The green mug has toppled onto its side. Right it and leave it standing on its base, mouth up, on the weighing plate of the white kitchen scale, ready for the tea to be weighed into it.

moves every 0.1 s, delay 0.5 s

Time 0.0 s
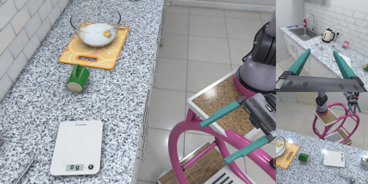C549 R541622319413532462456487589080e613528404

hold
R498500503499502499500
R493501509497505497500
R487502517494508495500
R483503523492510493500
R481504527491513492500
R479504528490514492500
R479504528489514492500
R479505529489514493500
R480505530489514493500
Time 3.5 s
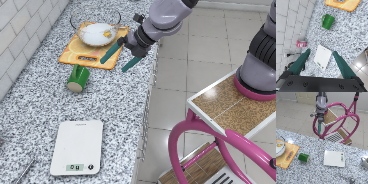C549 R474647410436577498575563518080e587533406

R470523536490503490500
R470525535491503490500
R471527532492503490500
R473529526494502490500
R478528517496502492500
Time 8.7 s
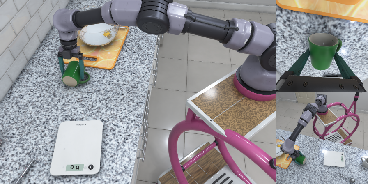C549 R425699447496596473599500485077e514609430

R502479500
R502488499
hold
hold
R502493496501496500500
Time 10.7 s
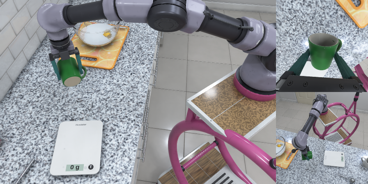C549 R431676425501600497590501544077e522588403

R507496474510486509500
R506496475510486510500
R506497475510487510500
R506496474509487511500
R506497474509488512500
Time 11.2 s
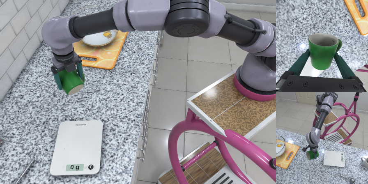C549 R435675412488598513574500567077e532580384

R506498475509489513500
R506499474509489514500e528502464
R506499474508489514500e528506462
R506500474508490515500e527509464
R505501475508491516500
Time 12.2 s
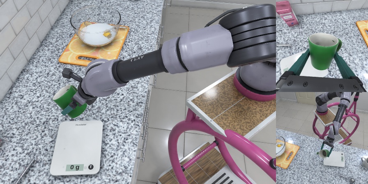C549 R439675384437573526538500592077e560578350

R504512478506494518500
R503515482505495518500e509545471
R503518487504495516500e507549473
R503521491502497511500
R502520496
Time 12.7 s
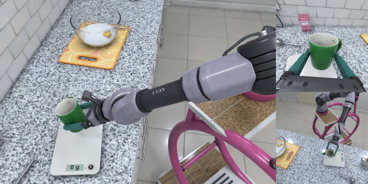C549 R441678373417550524528500596077e568585339

R501512498
R501504500
hold
hold
hold
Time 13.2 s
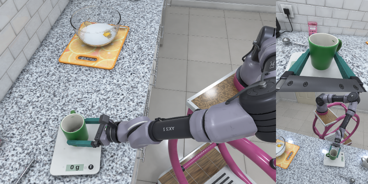C549 R442689367407529521521500598077e570606328

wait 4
R501500501
R501502501
R501504500
R502504500
R501504500
R501504500
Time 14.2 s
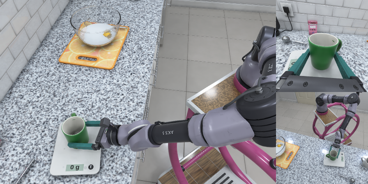C549 R442690367407530521522500598077e570607328

R501505500
R501498500
hold
hold
hold
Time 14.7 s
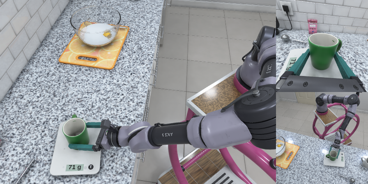C549 R442692367406529521522500598077e569609328

hold
hold
R501499500500500501510
hold
Re498497502
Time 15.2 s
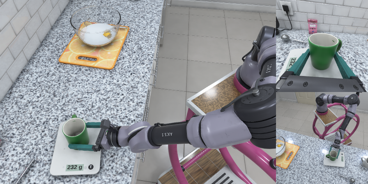C549 R442692367407530521521500598077e569608328

Re490486510
Re483477518
Re479474522
Re478475525
R502499500e479477525
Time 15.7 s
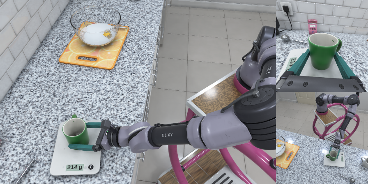C549 R442692367406529521522500598080e569608328

R508498499e490482516
R517497497
R527494494
R535490492
R541481490
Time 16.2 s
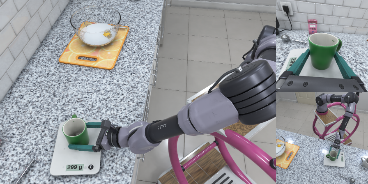C549 R442692367406529521522500598080e559597339

R543472490e533465501
R541464491
R535462493
R526465495
R517473496
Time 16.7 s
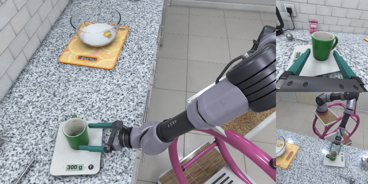C549 R456688364406529520521500598080e567588338

R509484498
hold
R501498501501500500500
R500499500
hold
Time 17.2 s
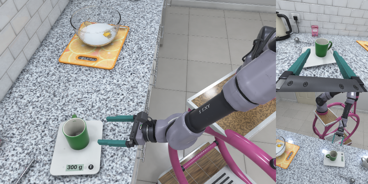C549 R472671360406529520521500598080e582570342

hold
hold
hold
hold
hold
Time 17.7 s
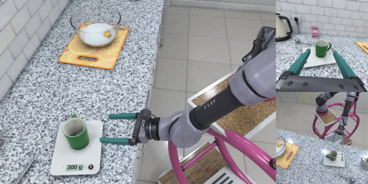C549 R473670360406529520521499598080e583569343

hold
hold
hold
hold
hold
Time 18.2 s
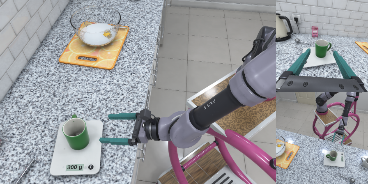C549 R473670360406529520521499598080e583569343

done
